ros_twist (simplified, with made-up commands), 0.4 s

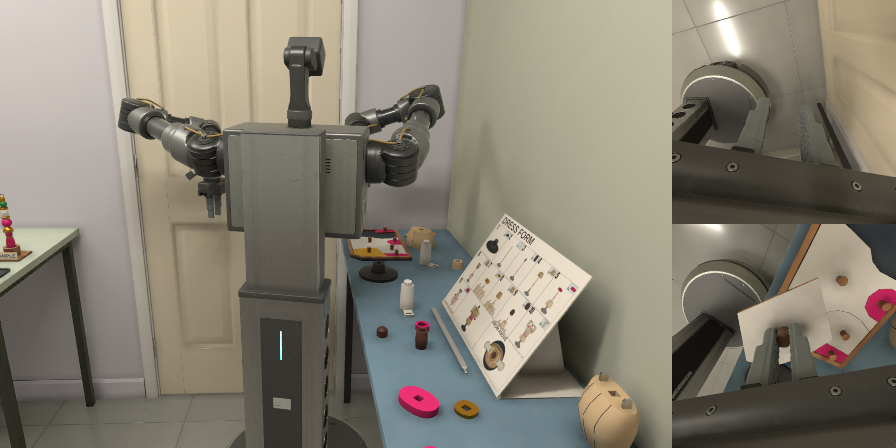R 423 -108 160, 0 0 -100, 79 -62 0, 13. L 385 386 125, 0 0 -100, 97 -25 0, 30. Base. Camera -1232 -284 627, 94 14 -30, 15 -99 2

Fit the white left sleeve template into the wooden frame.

right_twist: {linear: {x: 0.144, y: -0.085, z: -0.062}, angular: {x: 0.00, y: 0.00, z: -0.62}}
right_gripper: {position: 0.000}
left_twist: {linear: {x: 0.000, y: 0.000, z: 0.000}, angular: {x: 0.00, y: 0.00, z: 0.00}}
left_gripper: {position: 0.030}
cmd_vel: {linear: {x: 0.000, y: 0.000}, angular: {z: 0.000}}
